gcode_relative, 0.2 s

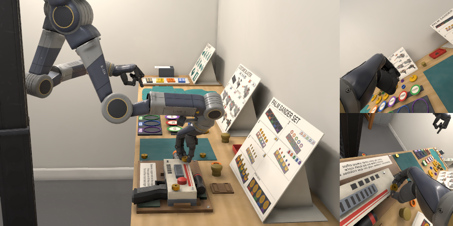R 447 -218 64, 0 1 -100, -29 96 1, 16, tips 15 31 124, 24 63 125, 6 61 124, -10 40 63, -21 39 58. L 411 274 219, 62 -16 -76, -74 20 -64, 0, tips 21 -44 80, 17 -48 125, 6 -44 74, -10 -40 66, -22 -39 59. Base. Camera -35 -1524 614, 30 92 -27, 95 -30 1

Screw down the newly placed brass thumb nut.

T1 G91 G1 X-0.4 Y-0.1 Z0.3 A-0.1 B-0.1 C-1.5 S1.5
T1 M100 (thumb) -0.7 2.2 -0.5
T1 M100 (index) -0.7 -2.8 -1.2
T1 M100 (middle) 0.0 -1.8 0.1
T1 M100 (ring) 0.0 0.0 -2.7
T1 M100 (little) -0.3 0.1 -1.3
T2 G91 G1 X-0.3 Y0.1 Z0.1
